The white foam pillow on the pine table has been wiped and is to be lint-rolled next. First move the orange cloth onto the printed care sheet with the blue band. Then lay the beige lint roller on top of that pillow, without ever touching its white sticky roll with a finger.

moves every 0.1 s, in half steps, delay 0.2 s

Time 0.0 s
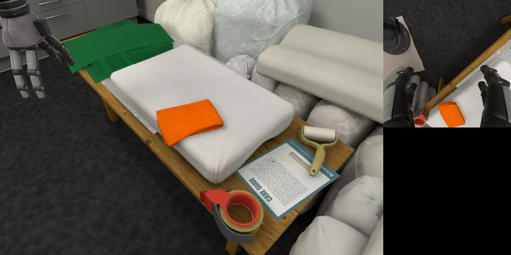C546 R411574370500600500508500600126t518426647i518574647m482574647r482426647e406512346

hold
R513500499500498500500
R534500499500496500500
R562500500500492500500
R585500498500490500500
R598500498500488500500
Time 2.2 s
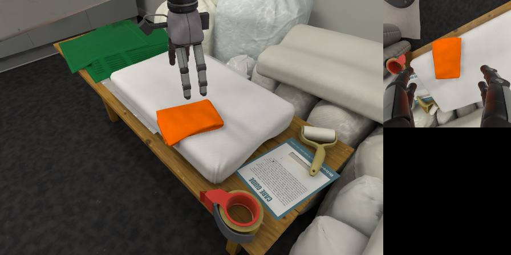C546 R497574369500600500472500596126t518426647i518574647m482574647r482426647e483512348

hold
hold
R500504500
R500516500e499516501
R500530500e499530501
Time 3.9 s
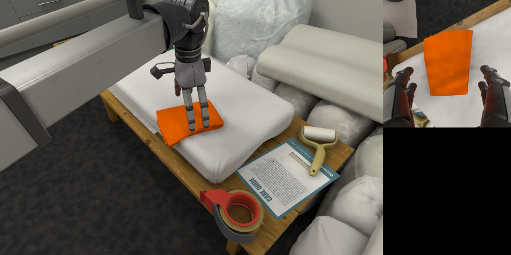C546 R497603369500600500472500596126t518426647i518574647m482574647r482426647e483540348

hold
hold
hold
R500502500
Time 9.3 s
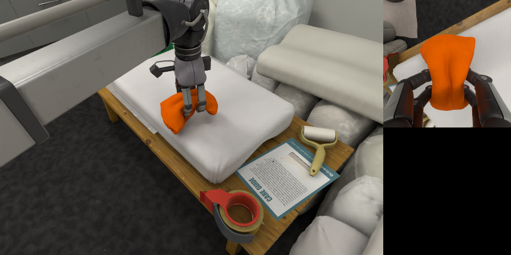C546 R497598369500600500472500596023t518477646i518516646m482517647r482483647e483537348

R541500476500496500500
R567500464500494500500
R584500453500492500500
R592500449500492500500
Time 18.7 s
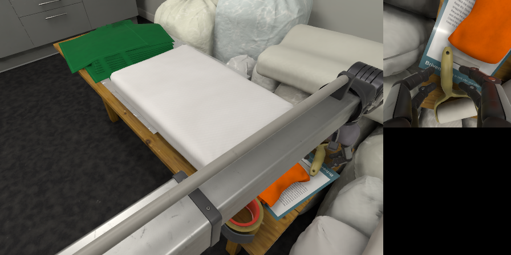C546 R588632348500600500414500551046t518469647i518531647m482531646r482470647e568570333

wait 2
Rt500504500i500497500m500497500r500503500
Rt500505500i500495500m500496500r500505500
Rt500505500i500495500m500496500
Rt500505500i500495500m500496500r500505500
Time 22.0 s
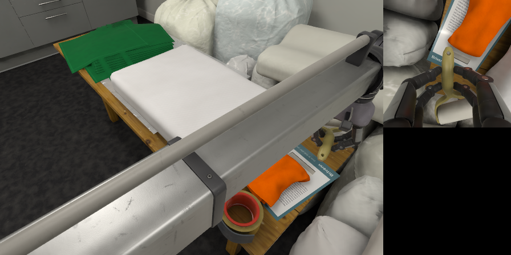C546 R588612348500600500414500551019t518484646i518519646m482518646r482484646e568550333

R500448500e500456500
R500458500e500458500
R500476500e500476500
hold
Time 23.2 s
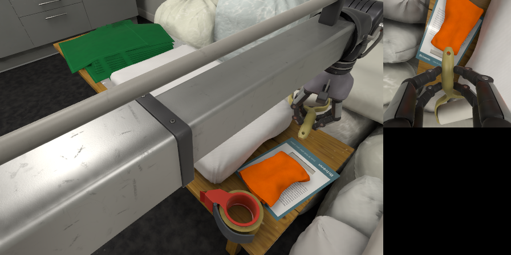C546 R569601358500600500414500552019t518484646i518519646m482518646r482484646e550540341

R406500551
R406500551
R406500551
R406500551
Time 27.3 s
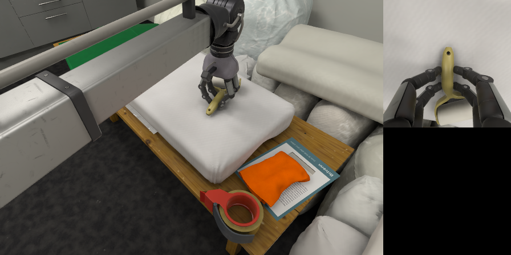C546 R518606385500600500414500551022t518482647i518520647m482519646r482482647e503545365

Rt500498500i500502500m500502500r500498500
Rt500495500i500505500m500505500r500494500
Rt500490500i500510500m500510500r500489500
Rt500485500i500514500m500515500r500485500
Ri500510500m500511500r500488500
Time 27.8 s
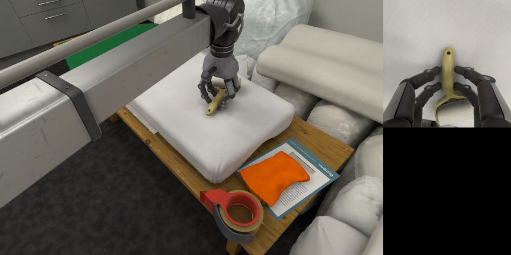C546 R518606385500600500414500551033t518476647i518526647m482524646r482477647e503545365

hold
hold
hold
hold
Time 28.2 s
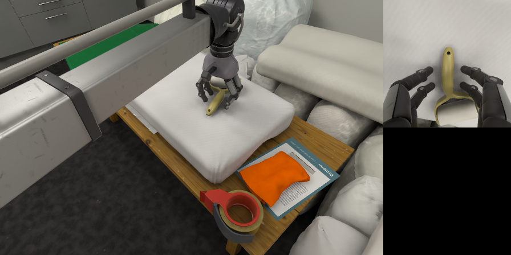C546 R518606385500600500414500551054t518465647i518535647m482535646r482465647e503545365

R500498500
R500488500e500488500
R500472500e500472500
R500456500e500460500
R500446500e500456500
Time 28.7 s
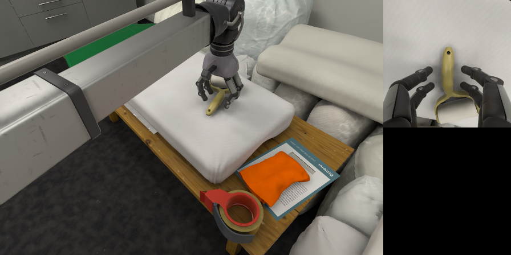C546 R518602386500600500414500551054t518465647i518535647m482535646r482465647e503542365

R500442500e500456500
R500444500e500456500
R500442500e500456500
R500444500e500458500
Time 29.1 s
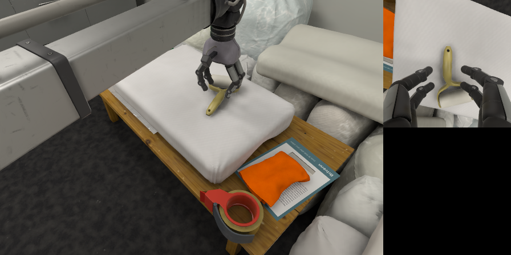C546 R518592386500600500414500551054t518465647i518535647m482535646r482465647e503532365

R500444500e500456500
R500444500e500456500
R500450500e500456500
R500464500e500464500
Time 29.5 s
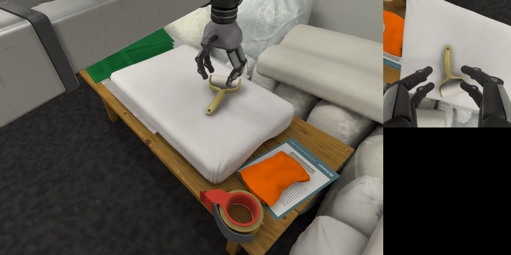C546 R518584385500600500414500551054t518465647i518535647m482535646r482465647e503522365

hold
hold
hold
hold
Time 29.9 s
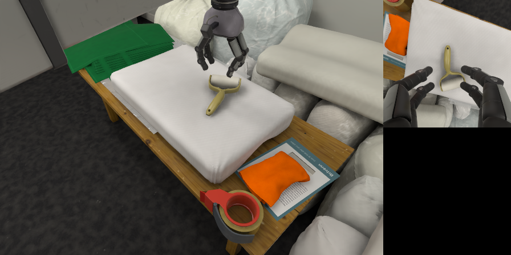C546 R518579386500600500414500551054t518465647i518535647m482535646r482465647e503518365

hold
hold
hold
hold
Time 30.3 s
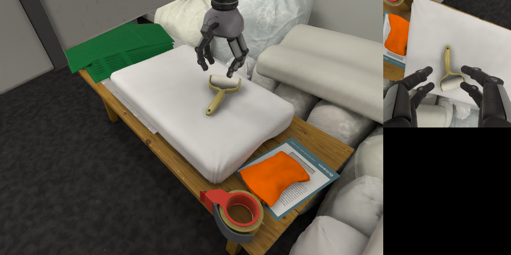C546 R518579386500600500414500551054t518465647i518535647m482535646r482465647e503518365

hold
hold
hold
hold
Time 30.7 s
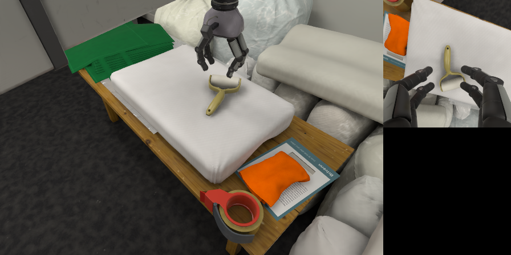C546 R518579385500600500414500551054t518465647i518535647m482535646r482465647e503518365

done
